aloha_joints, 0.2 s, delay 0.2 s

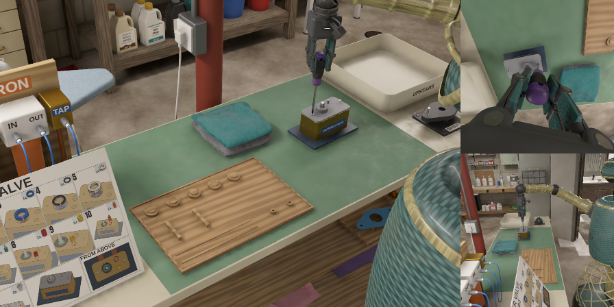R joints 117 55 79 101 105 98 -106, 727 -324 260, 3 -3 -100, 49 87 -1, 31. Torso joints 521. Base. Camera -243 816 1043, 61 -52 -60, -63 -77 3
[2.045, 0.963, 1.375, 1.757, 1.831, 1.718, -1.848, 0.28, 0.521, 0.000, 0.000, 0.000]

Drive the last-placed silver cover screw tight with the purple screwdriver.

[2.049, 0.953, 1.349, 1.749, 1.837, 1.714, -1.367, 0.20, 0.520, 0.000, 0.000, 0.000]
